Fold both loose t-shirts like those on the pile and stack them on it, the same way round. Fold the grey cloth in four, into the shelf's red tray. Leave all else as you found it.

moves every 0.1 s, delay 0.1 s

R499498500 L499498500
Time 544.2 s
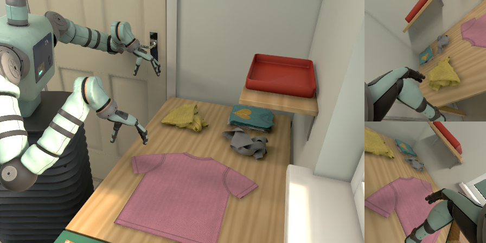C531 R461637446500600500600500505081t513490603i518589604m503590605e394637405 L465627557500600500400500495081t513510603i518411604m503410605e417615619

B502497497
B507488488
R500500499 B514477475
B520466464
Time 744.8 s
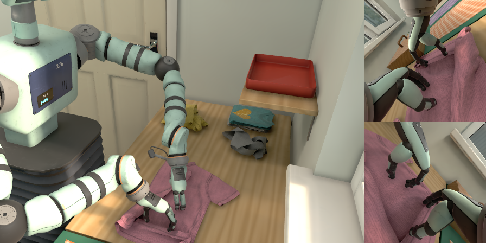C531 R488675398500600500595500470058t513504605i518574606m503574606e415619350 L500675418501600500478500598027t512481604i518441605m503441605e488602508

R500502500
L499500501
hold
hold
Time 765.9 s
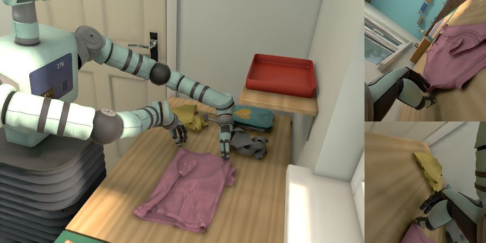C531 R503672496527595487540501591019t513524605i518555605m503555605e451607418 L544673477511596474509525596022t513478605i518443606m503443605e479618538

R497468475504514506500 L503474488511500498500
R498475472504515505500t500498500 L502480490509500499500
R500487467503515504500e501493472 L501491492505501500500
R502495463503515503500i500501500m500501500e498497470 L500498493503501500500t500501500
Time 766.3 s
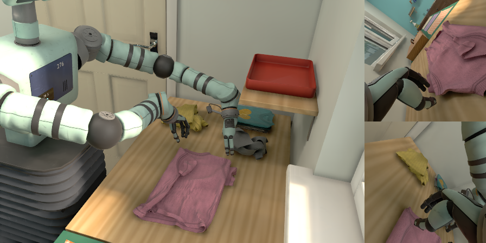C531 R502660485517598488559499581025t512521605i518558605m503558605e453602405 L546664473513599489509510599025t512479605i518442606m503441605e484609537

R502497462503515502500e496500470 L500499492
R502497461503515502500 L500499493501501500500
R502497461503515502500 L499500493502501499500
R502497462503515502500 L499500493i500499500
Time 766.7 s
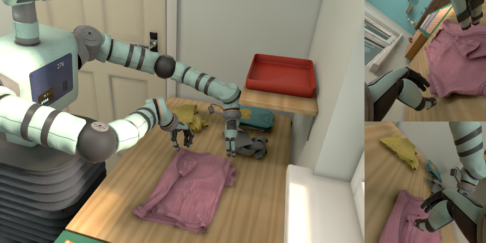C531 R504659469511599490576498565026t512520605i518559605m503559605e452601391 L547664470513599492511507599026t512480605i518442606m503441605e485609533

R501497462503515502500 L500499494501501500500
R501497462503515502500 L500499493502501500500
R502497462503515502500 L499500493
R502498461503515502500t500499500 L499500494502500499500m500499500
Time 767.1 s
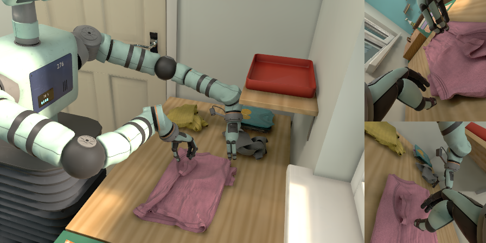C531 R505658452506600494589498545026t512520605i518559605m503559605e448602378 L548665467513599495512504599026t512480605i518441606m503441605e486608528

R502497462503514502500 L499499493
R502497462503514502500e490495480 L499499493501501500500
R502497462503515502500 L500499493502501500500
R504500464502515501500 L499500494
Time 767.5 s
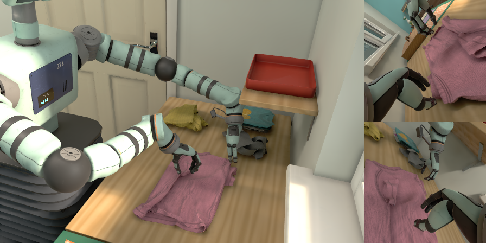C531 R507658435502600498597499523027t512519605i518559605m503559605e443601368 L548666465514599497513502599027t512480605i518441606m503440605e486608525

R507506467501514501500 L499502495
R510510469500514500500 L499502496
R511511470500514500500 L498502496
R511511471500514500500 L498502496
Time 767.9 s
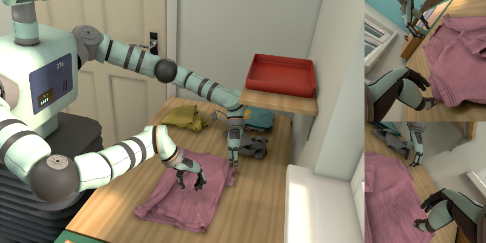C531 R510660419500600500600500501027t512519605i518559605m503559605e439602363 L549667462513599498513500599027t512480605i518441606m503440605e486608520

R511511470499514500500 L498502496
R511511470499514499500 L498502495
R510511470500514499500 L499502496
R507508477500511500500 L498501497
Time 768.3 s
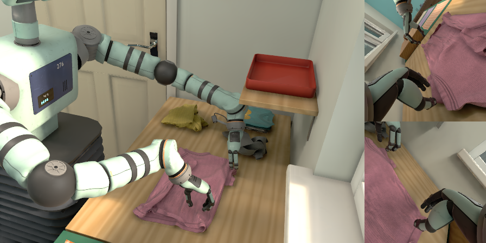C531 R516666406500600500598500479027t512519605i518559605m503559605e438605362 L549669460514599498513500599027t512480605i518441606m503440605e486609517

R503502490
hold
hold
hold
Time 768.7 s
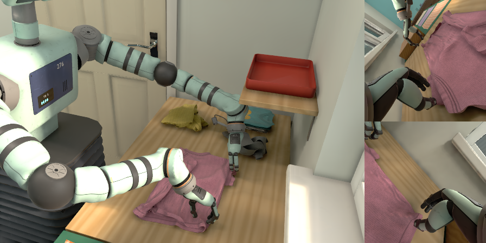C531 R518669400500600500595500470027t512519605i518559605m503559605e437606363 L549670459514599498513500599027t512480605i518441606m503440605e486609516

hold
hold
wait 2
R499508498 L496504501500500501500
R500517496 L495511502501500503500
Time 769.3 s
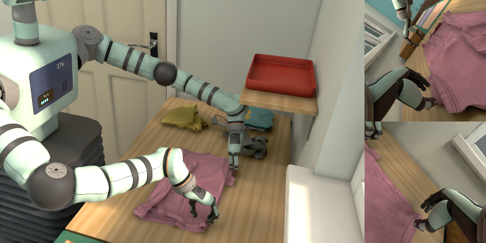C531 R518669400500600500595500470027t512519605i518559605m503559605e437606363 L549670459513599498513500599027t512480605i518441606m503440605e486609516

R499515497e501506505 L496511501
R499509499 L497508500500500501500
R499507500 L497506501
R498506501t500501500i500499500 L496505501t500499500i500501500m500501500
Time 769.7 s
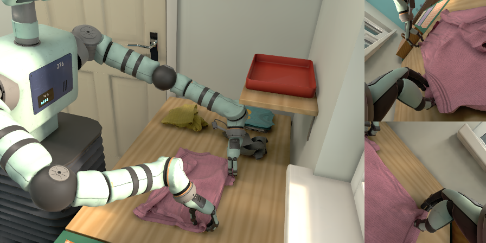C531 R519676399500600500595500470027t512519605i518559605m503559605e437609364 L548676459510599498513501599027t512480605i518441606m503440605e485610509

R498503501t500502500m500499500 L496502500i500502500m500502500
Rt500503500i500497500m500497500 Lt500497500i500503500m500503500
R498500500t501506499i500496499m500498499 Lt501494499i500504499m500502499
R498500501t502515496i499490497m500495498 Lt501485496i500509497m501505498
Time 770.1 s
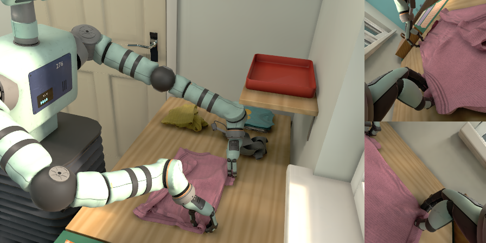C531 R518677399500600500595500470024t512521605i518557605m503558605e437610365 L548677459510599498513501599023t512479605i518443605m503442605e484609504

R497500501t503523492i499486495m501493497 Lt502478492i499515495m501507497
Rt502521492i499487496m501493498 Lt502480492i499514496m500507498
R498499500m500495499 Lm500505499
R497498501i500492498m500496500 L497498502t502488495i500509497m500504499
